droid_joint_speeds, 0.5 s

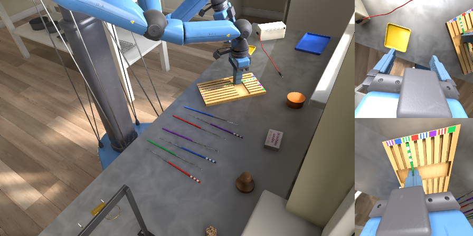R joints -44 50 34 0 -84 -3, 519 210 23, 0 0 -100, 73 -68 0, 4. L joints 27 -3 134 0 -111 -19, 397 377 133, 30 15 -94, 16 -98 -11, 94. Torso joints 662. Camera 877 -632 683, -47 55 -69, 82 57 -10

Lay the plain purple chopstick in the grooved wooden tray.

[0.00, 0.01, -0.02, 0.01, 0.00, 0.00, 0.80, 0.00, 0.00, 0.00, 0.00, 0.00, 0.00, 0.00, 0.000]
